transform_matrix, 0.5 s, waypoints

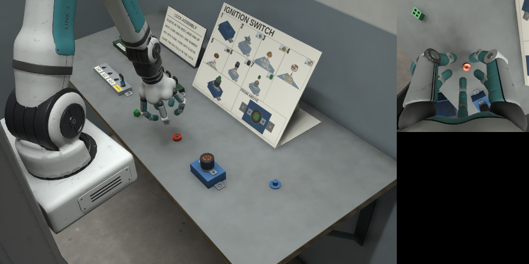R 443 157 89, 23 9 -97, 3 -100 -8, 50, tips 0 -33 147, 31 -10 146, 20 27 146, -19 27 146, -31 -10 146. Base. Camera -159 -692 891, 49 58 -65, 72 -69 -6
matrix: 0.974 0.032 0.226 0.443 0.013 -0.996 0.086 0.157 0.228 -0.080 -0.970 0.089; gripper: 0.050; thumb: 0.000 -0.033 0.147; index: 0.031 -0.010 0.146; middle: 0.020 0.027 0.146; ring: -0.019 0.027 0.146; little: -0.031 -0.010 0.146
base: 0.000 0.000 0.000

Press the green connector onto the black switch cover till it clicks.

matrix: 0.963 0.268 0.001 0.434 0.268 -0.963 -0.001 0.299 0.001 0.001 -1.000 0.053; thumb: 0.000 -0.033 0.146; index: 0.032 -0.010 0.146; middle: 0.019 0.026 0.146; little: -0.032 -0.010 0.146
